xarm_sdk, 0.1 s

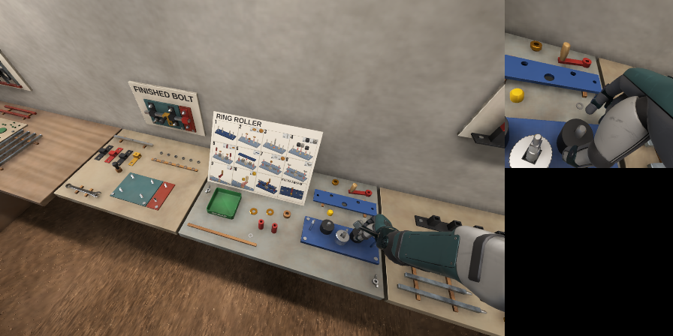R 440 393 76, -12 27 -95, 93 36 -1, 34, tips 15 13 124, 15 81 126, 7 44 74. Base. Head 66 49. Camera -28 244 773, 27 60 -76, 91 -41 0
arm.set_servo_cartesian([439.6, 393.3, 75.8, -179.4, -17.3, 111.0])
arm.set_gripper_position(300)
arm.move_thumb(15.3, 13.1, 124.5)
arm.move_index(15.0, 80.5, 125.5)
arm.move_middle(6.6, 43.6, 73.7)
base.move(0.0, 0.0, 0.0)
head.move(65.9, 49.0)

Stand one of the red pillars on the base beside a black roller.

arm.set_servo_cartesian([439.4, 393.0, 88.2, -179.3, -17.3, 110.9])
arm.set_gripper_position(304)
arm.move_thumb(15.3, 12.8, 124.4)
arm.move_index(15.1, 81.1, 125.6)
arm.move_middle(6.6, 43.6, 73.8)
base.move(0.3, 0.0, 0.0)
head.move(65.7, 49.0)
